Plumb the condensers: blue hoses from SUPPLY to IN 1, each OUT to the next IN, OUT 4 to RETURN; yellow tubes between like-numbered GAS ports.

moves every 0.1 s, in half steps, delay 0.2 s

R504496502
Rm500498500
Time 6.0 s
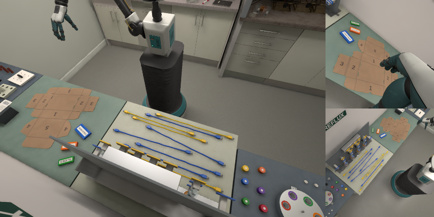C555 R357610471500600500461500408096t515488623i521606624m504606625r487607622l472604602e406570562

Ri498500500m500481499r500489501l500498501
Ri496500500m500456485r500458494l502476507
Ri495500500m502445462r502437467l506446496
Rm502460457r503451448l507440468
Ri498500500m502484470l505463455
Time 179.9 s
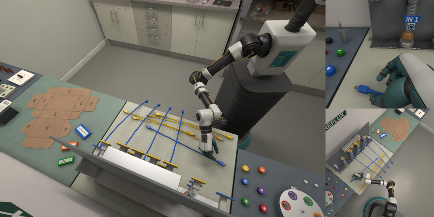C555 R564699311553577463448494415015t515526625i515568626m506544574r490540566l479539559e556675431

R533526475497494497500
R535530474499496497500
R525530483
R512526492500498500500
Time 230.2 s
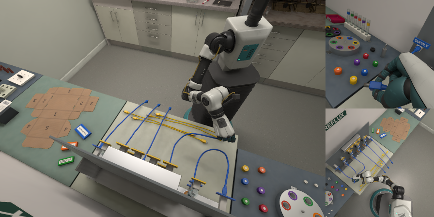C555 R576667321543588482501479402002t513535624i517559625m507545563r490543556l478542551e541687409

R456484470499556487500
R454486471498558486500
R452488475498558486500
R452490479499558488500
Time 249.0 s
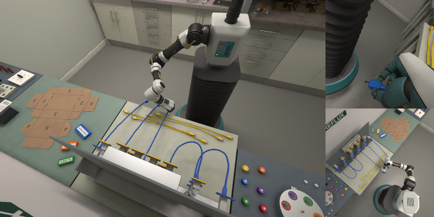C555 R506720405506599514597498477001t515535624i516560625m506544570r490540562l479539556e486673479

R507424484500512500500m500500497r500501497l500500498
R517428466499526497500
R526432446497540497500i506471486m500500497r500501498l500501498
R532438433498550495500
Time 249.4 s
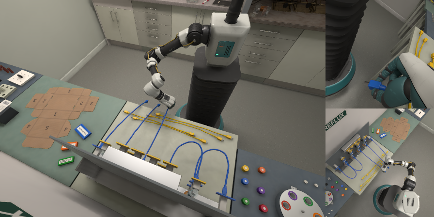C555 R507706402506599514596498471001t515535624i516560625m506544567r490540558l479540553e478663479

R534444428499556493500
R533446425500556491500m500501498r499501499l500501499
R530446428498556490500
R528446427497556488500
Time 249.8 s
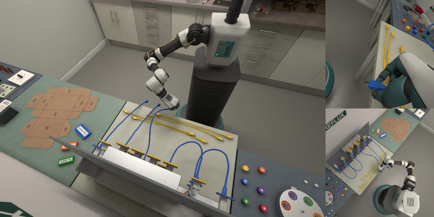C555 R513694388515599509578494438001t515535624i516560625m506544564r490541557l479541552e478662475

R524446432497556488500r500502499
R520446435495556487500
R516446439496554485500
R513446445494552484500
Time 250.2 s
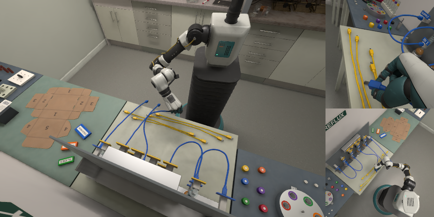C555 R519682373525597498546486412002t515535624i516560625m506545563r490543556l478542551e486674466

R510450452494550484500
R507460464495540487500
R506470476498528490500
R504480486498518495500
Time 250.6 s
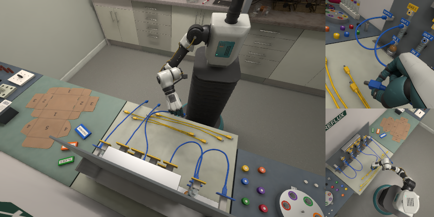C555 R521672361534593483508479403002t515535624i516560625m506545563r490543556l478542551e500685454

R503488493499510497500
hold
hold
hold
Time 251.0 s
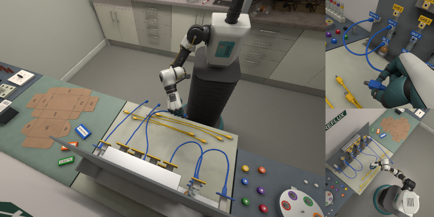C555 R522669358535591478496478403002t515535624i516560625m506545563r490543556l478542551e508688448

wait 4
B500502503
B502508516
B504516534
B505523547
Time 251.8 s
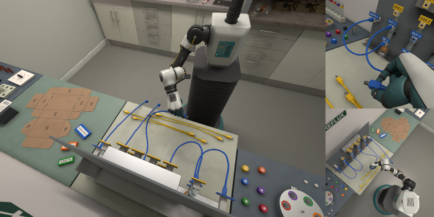C555 R522669357535591478496478402002t515535624i516560625m506545563r490543556l478542551e509688447

B504524549
B504520542
B502511524
hold
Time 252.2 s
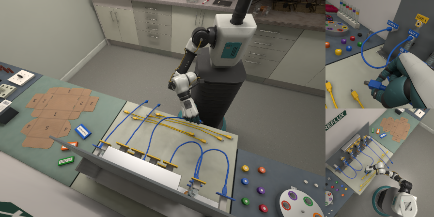C555 R544669346538591483508478403002t515535624i516560625m506545563r490543556l478542551e521689433

hold
hold
R504498500
hold
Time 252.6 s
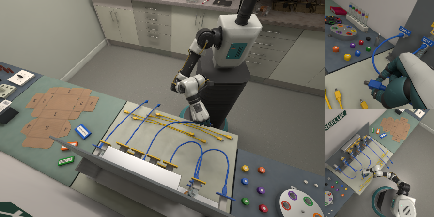C555 R551669343538591484512478403002t515535624i516560625m506545563r490543556l478542551e523688430

hold
hold
hold
hold
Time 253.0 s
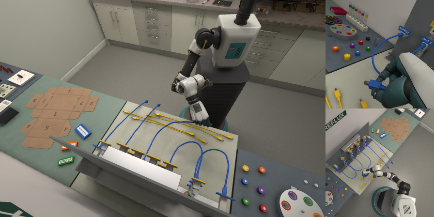C555 R552669343538591484512478403002t515535624i516560625m506545563r490543556l478542551e524688429

hold
R503496499500502500500
R497492492499508497500
R489488486498518495500
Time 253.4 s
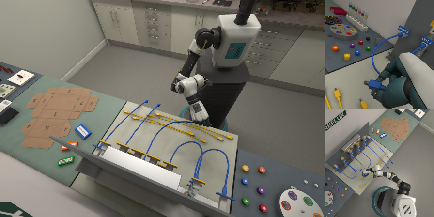C555 R551669343538591484512478403002t515535624i516560625m506545563r490543556l478542551e523688430

R476484474498532490500
R465482465497544488500
R459482460498554486500
R454482460498558484500
